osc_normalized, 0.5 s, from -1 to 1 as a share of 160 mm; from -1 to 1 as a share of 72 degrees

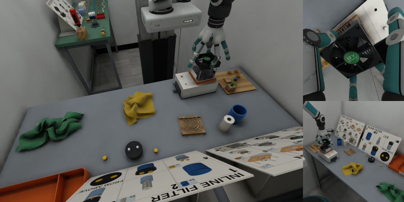R 456 119 185, 0 0 -100, -100 -2 0, 98, tips 0 -58 147, 94 -30 144, 33 45 147, -34 45 147, -94 -30 144. Base. Camera 979 -234 578, -64 9 -76, 20 98 -6

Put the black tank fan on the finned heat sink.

[-0.007, 0.001, -0.026, 0.003, -0.001, 0.004, -0.05, 0.000, 0.000, 0.000, 0.000, 0.000, 0.000, 0.000, 0.000, 0.000, 0.000, 0.000, 0.000, 0.000, 0.000, 0.000, 0.000, 0.000, 0.000]
